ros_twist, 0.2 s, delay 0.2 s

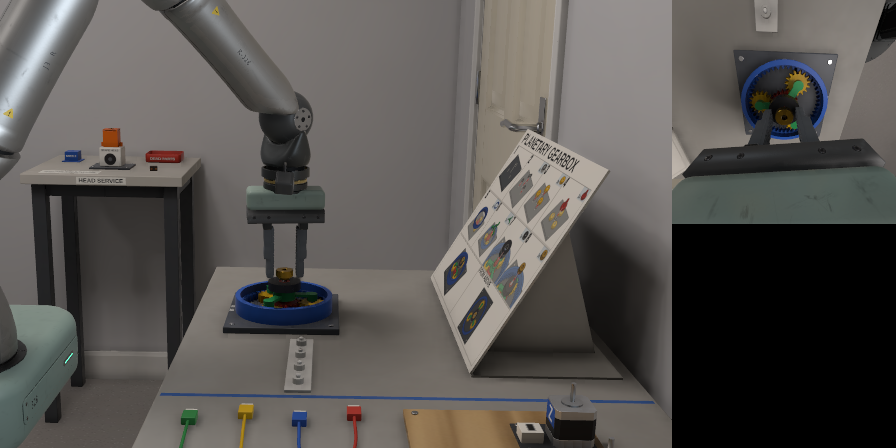R 427 243 73, 0 0 -100, -99 -12 0, 33. Base. Camera 480 -973 422, 2 97 -22, 100 -1 2

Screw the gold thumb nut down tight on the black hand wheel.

twist: {linear: {x: -0.002, y: 0.000, z: 0.001}, angular: {x: 0.00, y: 0.00, z: 2.16}}
gripper: {position: 0.033}
cmd_vel: {linear: {x: 0.000, y: 0.000}, angular: {z: 0.00}}
